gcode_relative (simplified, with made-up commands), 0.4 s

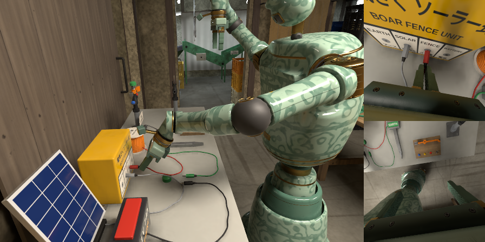R 306 -272 433, 0 0 -100, 0 -100 0, 110. L 669 111 52, 59 -5 -81, -8 -100 1, 6. Base. Camera 572 813 499, -7 -93 -37, -100 9 -4

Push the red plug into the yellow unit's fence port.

T1 G91 G1 X-0.3 Y0.0 Z0.1
T2 G91 G1 X8.5 Y-0.9 Z-0.6 A0.0 B0.0 C0.0 S0.0
M100 (base) -0.3 0.0 0.0
